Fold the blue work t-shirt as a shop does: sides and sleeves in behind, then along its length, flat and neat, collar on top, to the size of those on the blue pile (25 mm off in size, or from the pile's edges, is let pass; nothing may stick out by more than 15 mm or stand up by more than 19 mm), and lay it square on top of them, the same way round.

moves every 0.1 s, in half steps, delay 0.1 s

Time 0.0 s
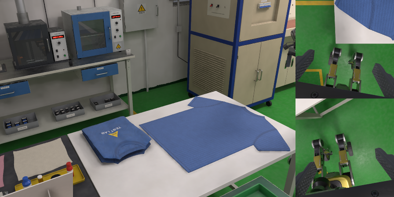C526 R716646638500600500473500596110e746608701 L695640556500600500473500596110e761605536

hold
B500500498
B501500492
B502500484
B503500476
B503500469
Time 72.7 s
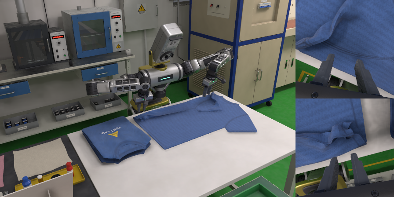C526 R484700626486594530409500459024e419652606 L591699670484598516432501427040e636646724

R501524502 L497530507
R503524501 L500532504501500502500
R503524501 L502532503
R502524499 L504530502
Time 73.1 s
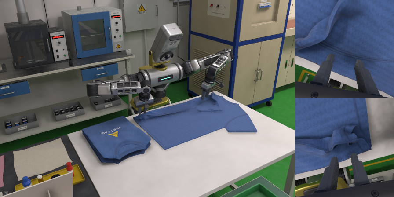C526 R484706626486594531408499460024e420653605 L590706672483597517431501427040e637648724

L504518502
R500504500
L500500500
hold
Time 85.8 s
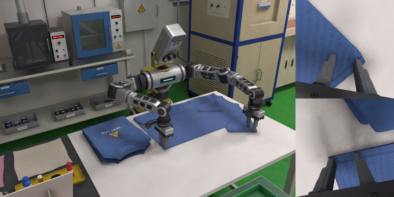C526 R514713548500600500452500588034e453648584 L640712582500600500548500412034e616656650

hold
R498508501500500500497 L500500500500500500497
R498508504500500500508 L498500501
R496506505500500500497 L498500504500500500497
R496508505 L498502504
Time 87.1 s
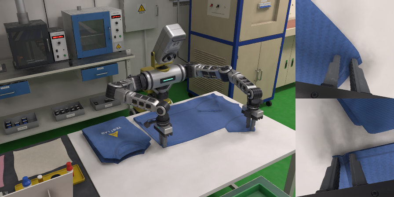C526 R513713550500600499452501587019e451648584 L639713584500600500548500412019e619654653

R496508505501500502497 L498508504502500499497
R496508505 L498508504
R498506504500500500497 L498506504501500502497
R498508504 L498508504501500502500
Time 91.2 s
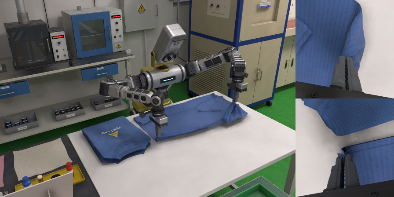C526 R508704560501600498452502588004e441645589 L622681615499600502548502412002e632632685

R494488513494500499500 L483466534493500497500
R492486514491500496500 L482466535490500495500
R491486515490500495500 L482466535486500492500
R491490515489500493500 L482474535483500492500
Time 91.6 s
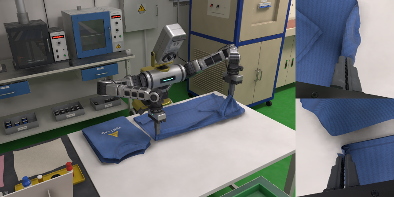C526 R506701562503600493452508588004e438645591 L618675621503600495548495412002e633630692

R493496516486500492500 L483488534483500492500
R494502513486500492500 L482504532485500491500
R493504511486500492500 L484516531486500492500
R495508510486500492500 L485524528486500492500
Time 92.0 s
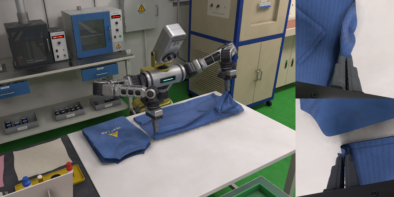C526 R505701565509598483453519586004e431647594 L614673628510598483547481414002e635631703

R495508510486500492500 L486526527487500494500e507514538
R495508508489500493500 L487524525490500495500
R495506508490500495500 L489522523490500495500
R497506507491500496500 L489522521490500495500
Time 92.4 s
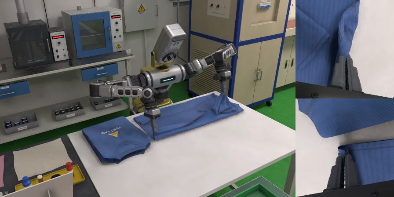C526 R503702567514595474454530584004e426650597 L611678634514596474546471416002e636634711

R497504507491500496500 L489520521492500495500
R497506507492500495500 L490520518492500495500
R496506505492500495500 L492520517492500495500
R498506504492500495500 L492520517493500497500
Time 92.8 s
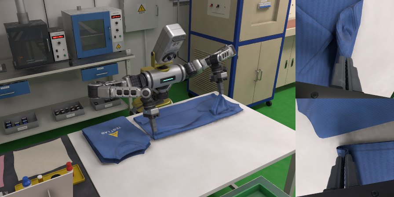C526 R503703569517593468455536582004e423653599 L609683638518593468544463418002e637638716

R498504504493500497500 L492518514493500497500
L495512508
hold
R500502500
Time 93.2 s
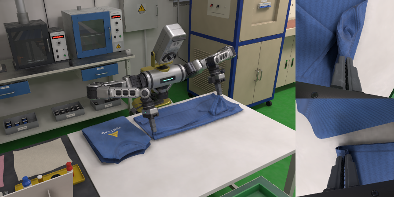C526 R502704569519592465456540580004e421654600 L608686640520591465544460420002e638641719

hold
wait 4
R501500497 L502500499 B499500500
R503500493 L504500495 B497500500
R505500492 L505500492 B496500500
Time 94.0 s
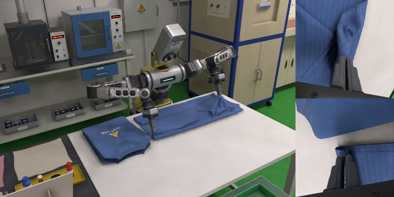C526 R502704569519592465456540580004e421654600 L608686640520592465544460420002e638641719

R506498491 L505500490 B495500500
R506498487 L506500487 B493500500
R508500486e508488495 L508500486 B492500500
R508500483 L507498484 B491500500
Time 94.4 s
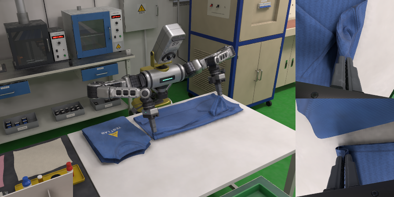C526 R503704569519592465456540580004e421653601 L608686640520592465544460420002e637640719

R509498480 L509500480 B490500500
R511500479 L511500479 B488500500
R512500478 L512500478 B487500500
R514500477 L513500475e497490488 B486500500
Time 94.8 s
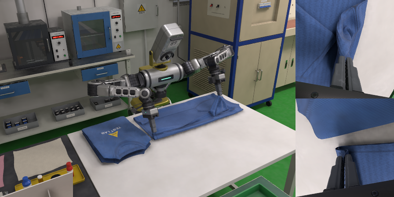C526 R502704569519592465456540580004e422651603 L608686640520592465544460420002e635640721

R513500475 L515500474 B486500500
R514500473 L514498473 B485500500
R515500472 L515500472 B484500500
R515500472 L515500472 B484500500
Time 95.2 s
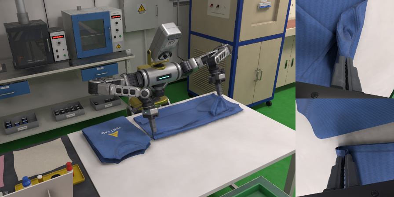C526 R503704569519592465456540580004e423650607 L608686640520592465544460420002e631638723

R514498470 L515498472 B484500500
R516500469 L516500469 B483500500
R517500471 L516500469 B483500500
R517498471 L515500472 B483500500
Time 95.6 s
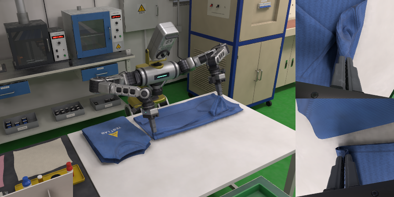C526 R503704569519592465456540581004e423649610 L608686640520592465544460420002e628637724

R516500469e521490489 L515500472 B483500500
R514500470e524488490 L516500469 B483500500
R515498472 L516500469 B483500500
R515500472 L515500472 B484500501
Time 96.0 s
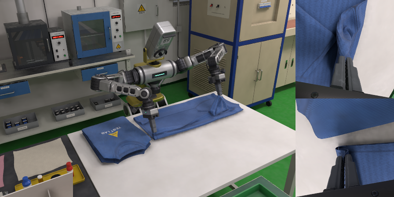C526 R503704569519592465456540580004e425647613 L608686640520592465544460420002e624636726

R514500473 L515498474 B485500501
R515500474 L513500475e494492483 B486500500
R513500475 L513500475 B486500499
R511500477 L511498477 B487500500
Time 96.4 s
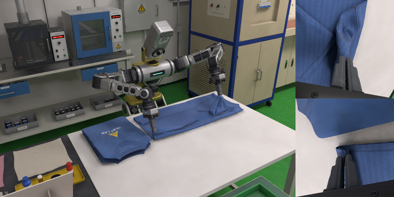C526 R503704569519592465456540580004e427647618 L608686640520592465544460420002e619635728

R511500479 L511500479 B488500500
R512500481 L511500479 B489500500
R510500482 L510500482 B490500500
R507500484 L508500486 B491500500
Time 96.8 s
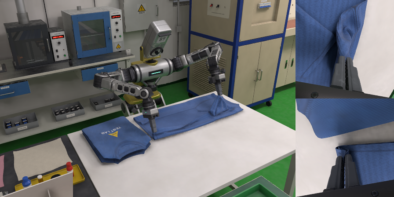C526 R503704569519592465456540580004e428647620 L608686640520592465544460420002e617635729

R506500487 L506500487 B493500500
R505500490 L505500490 B494500500
R505500492 L505500492 B496500500
R504500495 L504500495 B497500500
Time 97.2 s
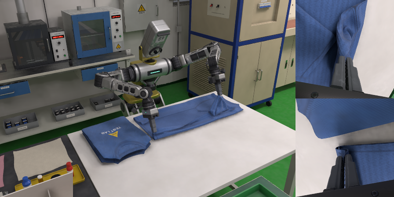C526 R503704569519592465456540580004e429647622 L608686640520592465544460420002e615635729

R502500496 L502500496
hold
hold
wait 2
R499500503497500499500 L495502508497500499500
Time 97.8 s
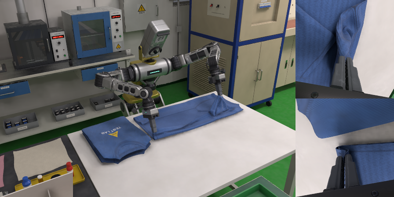C526 R503704569519592465456540580004e429647622 L608686640520592465544460420002e614636729

R498500504495500496500 L492504514493500497500
R496500505492500495500 L491506520492500495500
R494500506492500495500 L489508521492500495500
R494500506491500496500 L488510522491500496500
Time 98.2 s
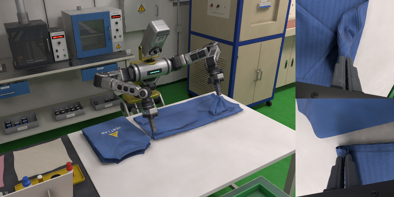C526 R502704570521590462457543579004e427647623 L607687642522590462543456421002e615636733

R494500506490500495500 L487512525491500496500
R494502506490500495500 L485514526491500496500
R495502508489500493500 L484516527490500495500
R495502508489500493500 L485518528489500493500
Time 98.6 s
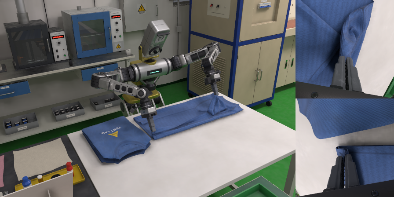C526 R501704571525586455459551575004e421649625 L603690648525586455541448425002e617639741

R498502508489500493500 L486520527490500495500
R497504507490500495500 L486522527491500496500
R495506508491500496500 L486526527491500496500
R495506508491500496500 L487526525492500495500
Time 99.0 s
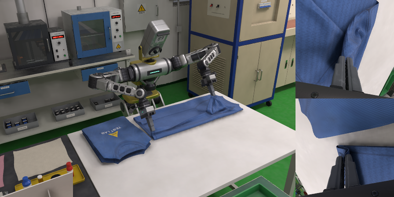C526 R501705573528581449461558571004e418650626 L601694653528581449539442429002e619642745

R497504507492500495500 L489526521492500495500e502510515
R498506504492500495500 L490526518492500495500
R499506506493500497500 L490524518492500495500
R498506504493500497500 L492524517493500497500
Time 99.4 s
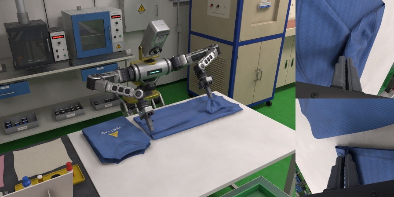C526 R500706574531577444463564568004e415652627 L598699658531577444537436432002e619645749

R498504504495500496500 L494522513496500498500
R498504504495500496500 L495522510496500498500
R499504503 L496518509496500498500
R500502500497500499500 L497510507
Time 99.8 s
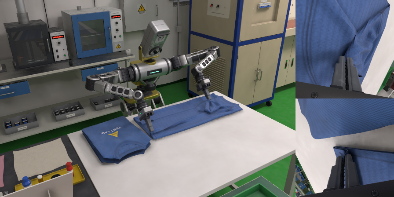C526 R499707575533574441465568565004e413653628 L596705661532574441535433435002e620649751

R500500500
hold
hold
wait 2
R497500502503500501500 L498500504501500502500
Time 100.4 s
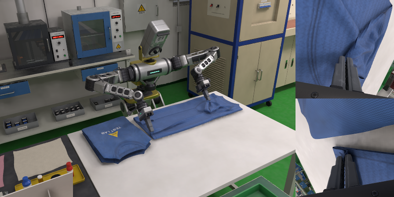C526 R499707575533573440465568564004e413654628 L596705662533574441535432435002e621650751

R496500505504500502500 L495502510504500502500
R495500508507500503500 L492502514507500503500
R496502512508500505500 L491502515509500504500
R493502511509500506500 L491504515510500505500
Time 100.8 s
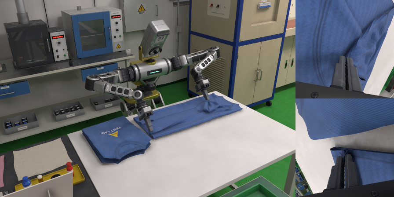C526 R498708576532576443464565567004e413653628 L595706664531576443537435433002e620649751

R493502511508500505500 L492504517510500505500
R495502510507500503500 L494502513508500505500
R494502509507500503500 L495502510507500503500
L497502507504500502500
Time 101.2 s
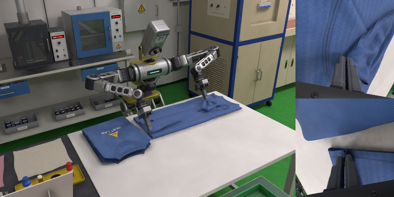C526 R497708579529580447461560570004e413653628 L593706667528581448539441429002e620649752

hold
R500500500
hold
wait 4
R500500500500500500532 L500500500500500500528
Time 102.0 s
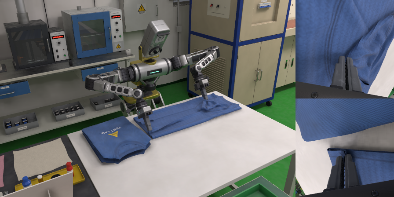C526 R497708579528581448461559571004e413652628 L593706667528581449539442429002e620649752

hold
hold
hold
R502500499501500502500e506490499
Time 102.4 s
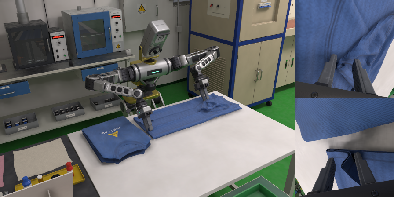C526 R497708579528581448461559571036e413652628 L593706667528581449539442429030e620649752

R502500499508500505500 L500500500503500501500
R503498498514500508500 L500500500504500502500
R503500498517500508500 L498498501504500502500
R503500498517500508500 L499498503504500502500
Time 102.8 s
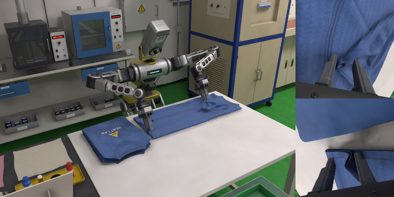C526 R497708579525585454459552575036e415650628 L593706667527583451540444428030e620649752

R503500498518500510500 L499498503504500502500
R502500496519500512500 L499496503506500501500
R502500499522500512500 L498496504507500503500
R500502500523500511500 L498496504508500505500
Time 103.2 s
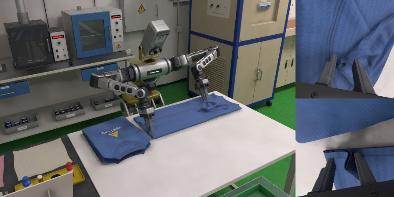C526 R498708578517593468455536582036e423648624 L592706668525585454541448425030e620648752

R499506503525500513500 L497494507510500505500
R500508504527500514500 L495492510514498508500
R499508506528500515500 L494490513517500508500
R496508509527500514500 L494488513517500508500
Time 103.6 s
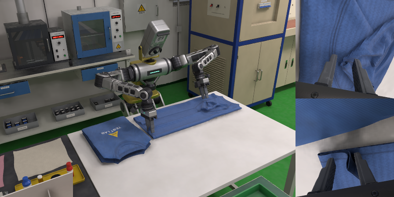C526 R498709579508598485453517586036e429647622 L592704670521590461544456422030e620646751

R494504513521500511500 L495488510514500508500
R492502517511500507500 L495486508514500508500
R485502526505500504500 L496484505514500508500
R481502533504500502500e475492509 L497484507513500506500
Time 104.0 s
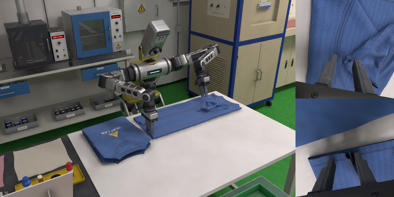C526 R496710582501600498452503587036e435648621 L590701672516595471546467417030e619644750

R480500536 L497486507513500506500
R483500534 L498484504511500507500
R486500527503500501500 L498484501510500505500
R489498521 L498484501510500505500
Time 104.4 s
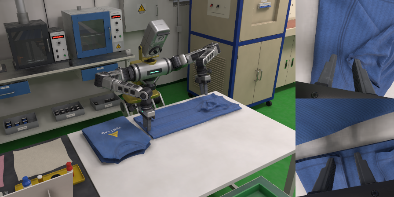C526 R492710589500600499452501587036e429647622 L590698673511597480547477415030e619642748

R493492516 L500486500510500505500
R494486513 L500484500510500505500
R497480511 L500484500508500505500
R499478510 L500486500508500505500
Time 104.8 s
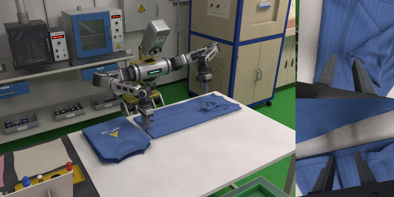C526 R490708592500600500452500588036e426646624 L590695673507599487548486413030e618640745

R500476507 L500488500507500503500
R500476507 L500488500507500503500
R501478506 L500488500507500503500
R502480503 L500490500507500503500
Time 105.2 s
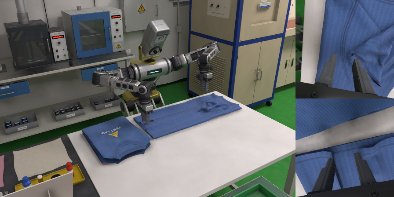C526 R490703594500600500452500587036e425645624 L590692673504600492548491413030e617638743

R501488502 L500494500
R500496500
hold
hold
L504500491500508500514
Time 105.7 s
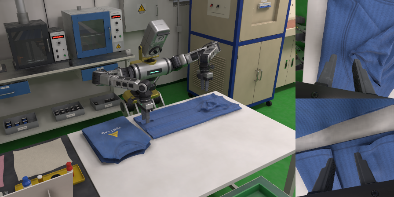C526 R491701594500600500452500587036e425644625 L590691673503600494548494413030e617638742

L506500480500514500500
L508500474502518499500
L510502475503520501500
L509502473503522501500
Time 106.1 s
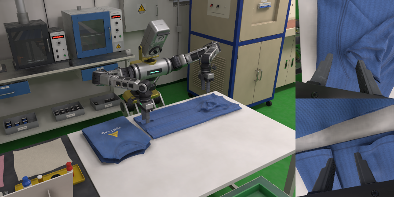C526 R490701594500600500452500587036e425644625 L591691669503600495539494408044e617637739

L510502470502524499500
L510502468502526499500e493494474
L511502465501526502500e492494472
L510502463503528501500
